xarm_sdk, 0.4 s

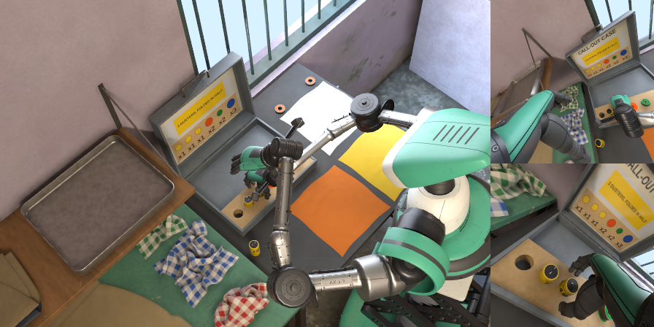R 600 12 57, 0 -1 -100, 96 -28 0, 60, tips 15 9 124, 24 84 126, 6 84 125, -10 41 63, -21 39 57. L 512 124 395, 0 0 -100, -100 0 0, 96, tips 15 12 123, 21 -106 124, 4 -106 125, -13 -107 122, -28 -104 102. Base. Camera 13 838 1751, 33 -44 -83, -87 -48 -10
right.set_servo_cartesian([600.2, 12.4, 56.6, 179.8, 0.3, 73.7])
right.set_gripper_position(530)
right.move_thumb(15.0, 9.1, 124.3)
right.move_index(24.2, 84.1, 125.7)
right.move_middle(5.8, 83.7, 125.2)
right.move_ring(-10.1, 40.9, 62.6)
right.move_little(-21.4, 39.2, 56.6)
left.set_servo_cartesian([512.4, 124.3, 394.7, 179.9, 0.0, -90.0])
left.set_gripper_position(850)
left.move_thumb(15.1, 12.0, 123.1)
left.move_index(21.1, -105.6, 124.2)
left.move_middle(4.0, -106.2, 125.3)
left.move_ring(-12.5, -106.9, 121.5)
left.move_little(-28.1, -104.4, 102.2)
base.move(0.0, 0.0, 0.0)

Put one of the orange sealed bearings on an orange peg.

right.set_servo_cartesian([600.7, 11.4, 95.0, 179.8, 0.2, 73.7])
right.set_gripper_position(528)
right.move_thumb(14.9, 8.9, 124.2)
right.move_index(24.1, 84.0, 125.8)
right.move_middle(5.7, 83.8, 125.2)
right.move_ring(-10.0, 40.9, 65.2)
right.move_little(-21.3, 39.2, 59.2)
base.move(0.2, -0.2, 0.0)
